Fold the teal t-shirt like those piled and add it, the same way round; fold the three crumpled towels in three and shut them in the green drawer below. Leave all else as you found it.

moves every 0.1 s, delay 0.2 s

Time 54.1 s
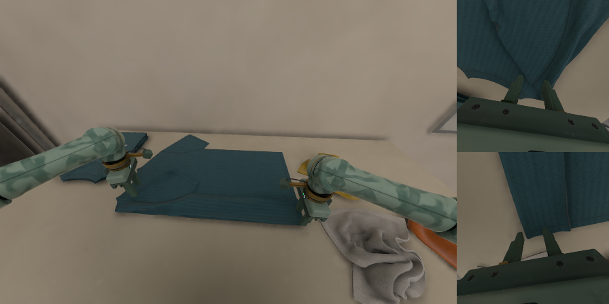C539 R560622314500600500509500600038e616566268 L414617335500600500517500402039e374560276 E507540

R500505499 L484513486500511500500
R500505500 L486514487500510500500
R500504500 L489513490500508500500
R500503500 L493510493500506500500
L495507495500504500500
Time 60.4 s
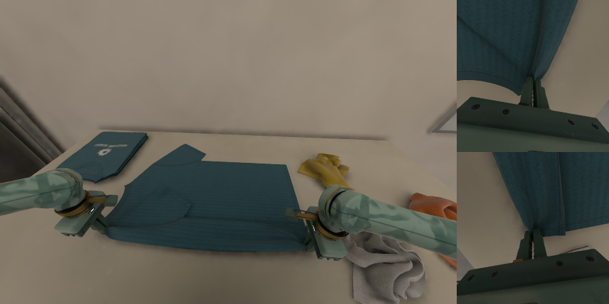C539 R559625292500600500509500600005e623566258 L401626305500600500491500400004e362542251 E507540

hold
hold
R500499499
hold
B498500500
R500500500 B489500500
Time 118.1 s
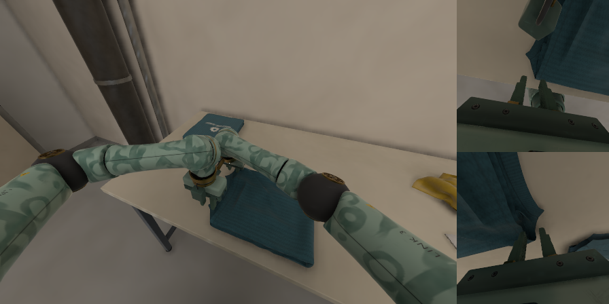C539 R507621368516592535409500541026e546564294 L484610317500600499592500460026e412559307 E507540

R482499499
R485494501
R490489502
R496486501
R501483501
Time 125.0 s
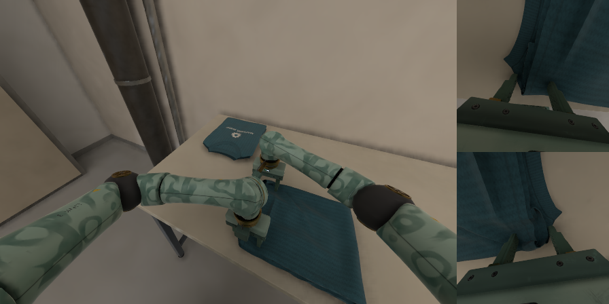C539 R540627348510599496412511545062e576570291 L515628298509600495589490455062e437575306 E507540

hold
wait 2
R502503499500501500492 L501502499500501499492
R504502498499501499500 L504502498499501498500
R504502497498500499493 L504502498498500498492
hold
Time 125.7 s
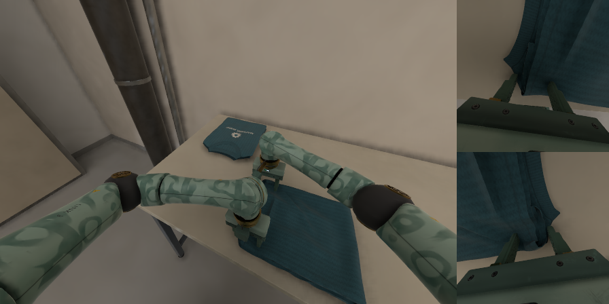C539 R540627348510599496412511546058e576570291 L515628298509599496588490454062e437576306 E507540

L501502499
hold
hold
L500502500
hold
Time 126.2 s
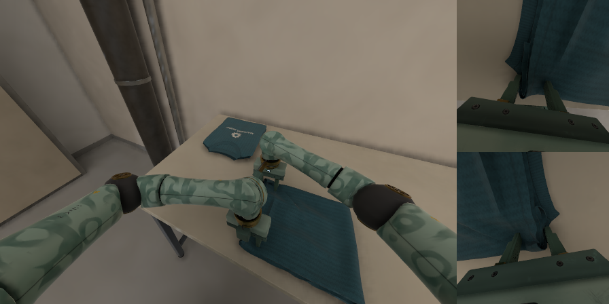C539 R541627348511599494412512546047e576570292 L516628298511599494588487454047e437576306 E507540

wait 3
R502502499500501499492 L502502499500500499492
R505502497499501497500 L505502498499500497500
R506502497498500496492 L505502497498500496500
R504503498 L503502498499500498496
hold
hold
L500502500
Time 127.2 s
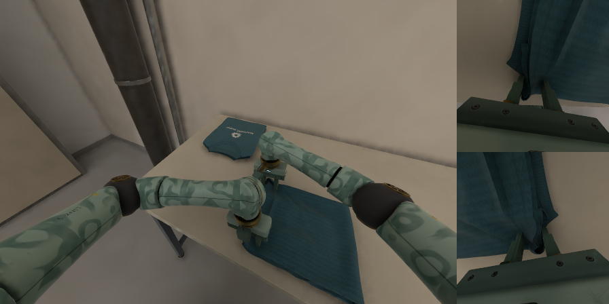C539 R543627347515599492413517546035e576569292 L518628297515599493587483455035e437578305 E507540

hold
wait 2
R503503499499500498492 L501502499498500498492
R505502497497500495500 L504502498496500495500
R505502497496500494493 L505502498496500495492
hold
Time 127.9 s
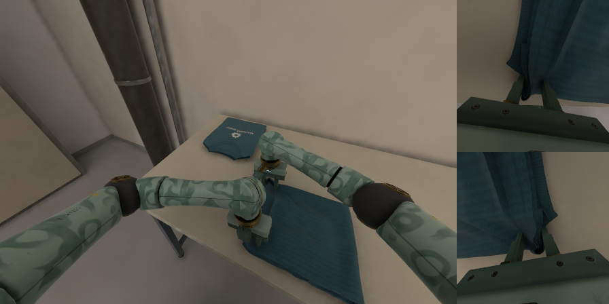C539 R543627347516598492413518546028e576569292 L518628297516598492587482455030e436578305 E507540

hold
hold
hold
R501503499
hold
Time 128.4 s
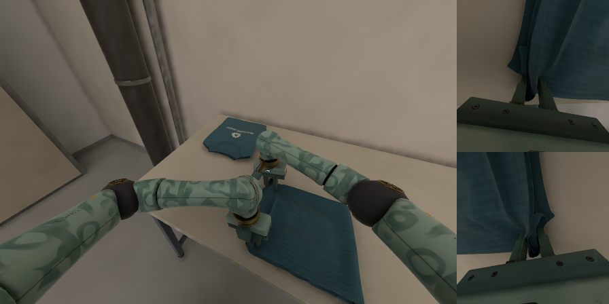C539 R544627346521597489414524545022e573568293 L519628297521597489586476455023e435580304 E507540

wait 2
R502503499500500500492 L501502499500500499492
R504502498498500497500 L503502498499500496500
R505502498497500494500 L504501497498500494493
R504503498498499496493 L503502498498500496500
R503502499 L501503499499500499495
R502503499500500500495
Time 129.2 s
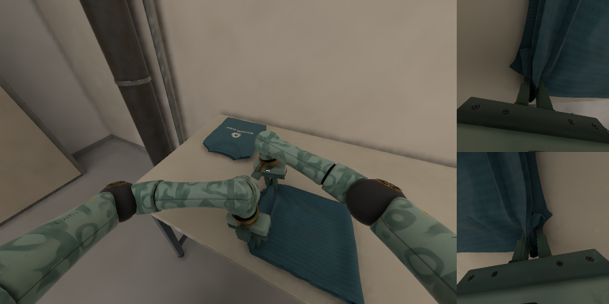C539 R545626346525596487415528544016e572567293 L520627296526596487585471456013e433581303 E507540

hold
hold
L500503500500500500496
R502503499499500500495
L500504500500500501492
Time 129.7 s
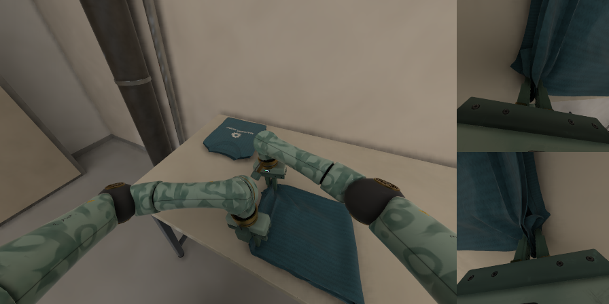C539 R545626346526596487415529544011e572567294 L520627296527595487585470456011e433582303 E507540

R501504500
L500504501500500501496
hold
hold
hold
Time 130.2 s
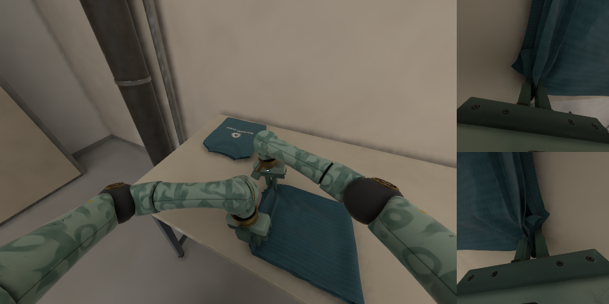C539 R545626346527595486415530544010e571567294 L520627296527595487584470456009e433582303 E507540

hold
R503499498501500502500 L501499500500499502500
R505493497502501503500 L502494500501499504500
R507486496502501505500 L504487499502500506500
R507480496502500506492 L505480498502500507500
R506475498503500506500 L505475497503500507500
R504474498503500506500 L504474497503500506500
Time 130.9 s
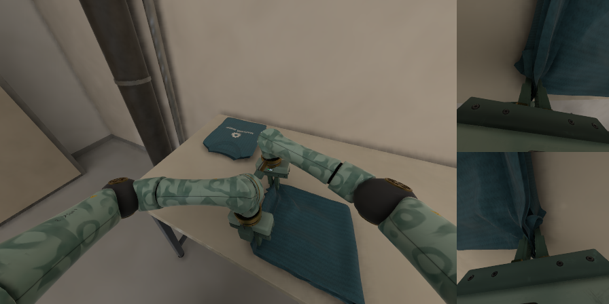C539 R547623344523597488414526545009e577566292 L521624295523597488586474456008e436578305 E507540

R503474498503500507500 L503475498503500507500
R502475499504500508500 L502475499503501508500
R502475499504500508500 L502475499504501508500e520470506
R502476499504500508500 L502475499504500508500e519470504
R501480500503500507500 L501480499503500507500
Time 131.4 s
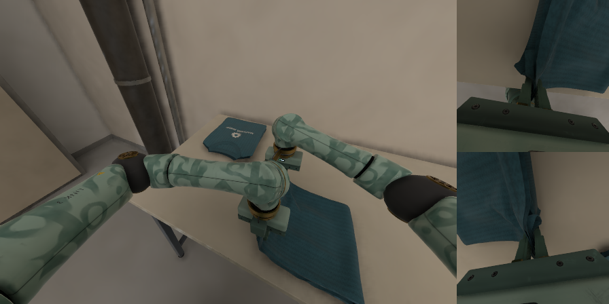C539 R549609344510599495412511546009e589561290 L523611294510599494588489455008e447562311 E507540

R500486500502500505500 L501486499502500505500
R500492500 L500493500
L500497500501500501500
hold
hold
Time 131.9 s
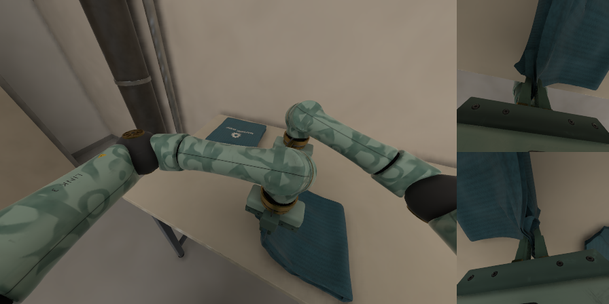C539 R550600344500600500411500546008e594558288 L524602295499600499589500454008e453550312 E507540

hold
R499500500501500501500 L499500499
hold
hold
hold
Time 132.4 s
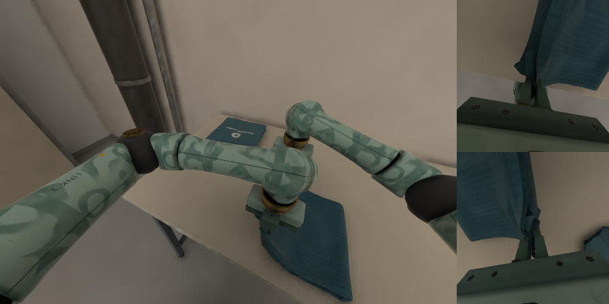C539 R549601344500600500411499546008e594559288 L523602295499600500589501454008e454550312 E507540

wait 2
R500497500 L500497499500501499500
R501494500500501500500 L500494499
R501491500 L500491500500501499500
R501489500500501501500 L499489500500502500500
R502487501501502501500 L498487501
R502486501501503500500 L498485503501502501500
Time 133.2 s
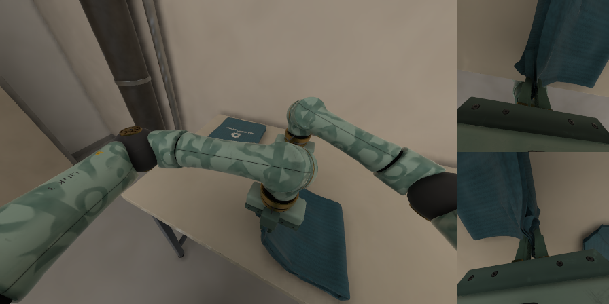C539 R550598344499600500412499547008e595557288 L524599295501600500588499453008e453549313 E507540

R502484501500503500500 L497484504501503501500
R502481501500503501500 L496482504500504501500e498489501
R503480501501504502500 L495480505500504501500e498488501
R503479502501505502500 L495479506501504502500e497484501
R502477502501505502500 L494478507502505502500e497482500
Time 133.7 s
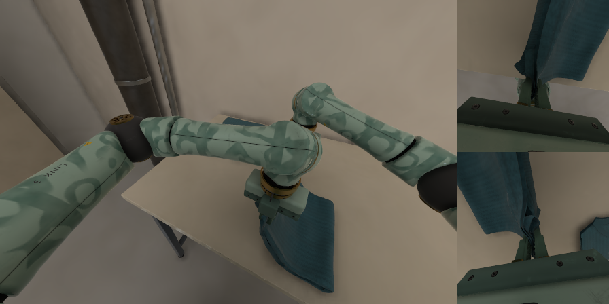C539 R551589345498600501414498552008e596552289 L522590297499600500585501448008e452542313 E507540

R502476502502506502500 L493476508502506503500e497480499
R502477502502506502500 L492477509502506503500
R502478502502506503500 L492478509502507503500
R502479503502507503500 L491480510502507503500
R502480503502508503500 L491480511502507503500
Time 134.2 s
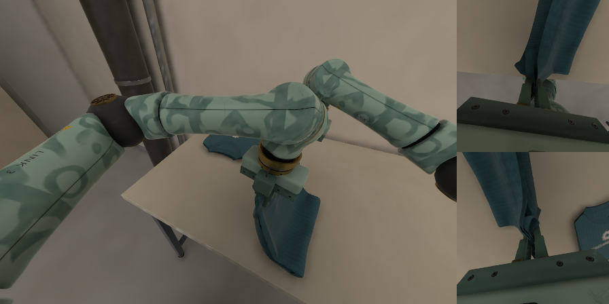C539 R552578346495600504420494559008e597544289 L519579301496600503581505441008e451533313 E507540

R502482502502508503500 L490481512503508503500
R502482502503508503500 L490482513503508503500
R500482503504509503500 L488483514504509504500
R499483503505510504500 L486483516505510505500e492492499
R499484503505510505500 L485484517505510505500e492493499
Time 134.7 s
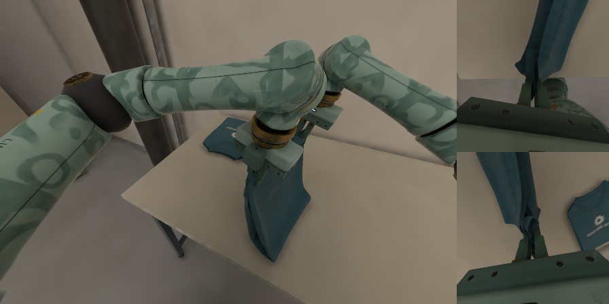C539 R553567347490599510430486570008e599539288 L513568308491599509570513430008e447525312 E507540

R498484503506511505500 L485485518506510505500e491486497
R497484503507511505500 L484485520507511505500e487483496
R496485503507511505500 L483485520508511506500e487485496
R495486503508511505500 L484486520508511506500e487487496
R495487503508511505500 L485487521508511505500e486486495
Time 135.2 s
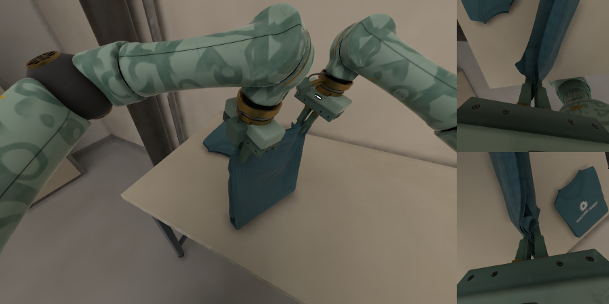C539 R552559349485596522445473579008e602536286 L506560317486597521555525420008e442518311 E507540

R494488502508511505500 L485488521509511504500e485490496
R494488503509511504500 L485488521509510504500
R494488503509510504500 L485488519509509504500
R493489503509509504500 L486489518509509504500
R493490503509508503500 L488490518509509504500
